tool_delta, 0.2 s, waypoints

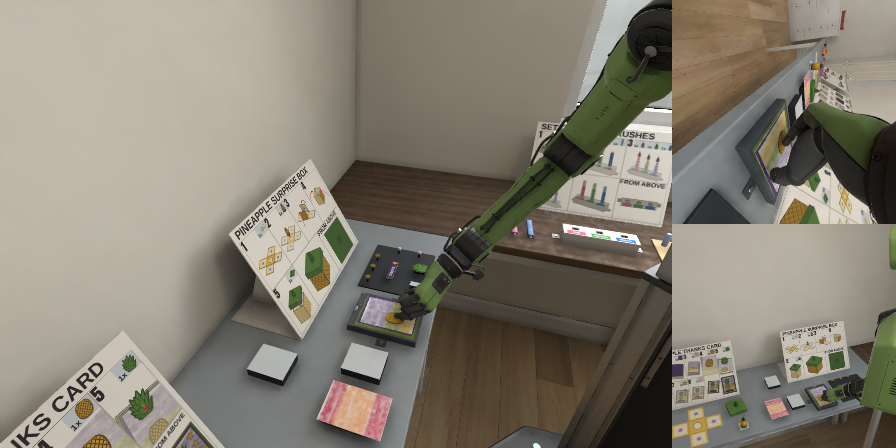R 146 690 719, -70 66 29, -32 7 -94, 25, tips 15 19 125, 14 73 125, 6 43 74, -10 40 66. Camera 728, -1 53 85, 100 2 0

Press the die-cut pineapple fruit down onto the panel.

R491476490500502499509t500495500i501508500m500500500r500500500
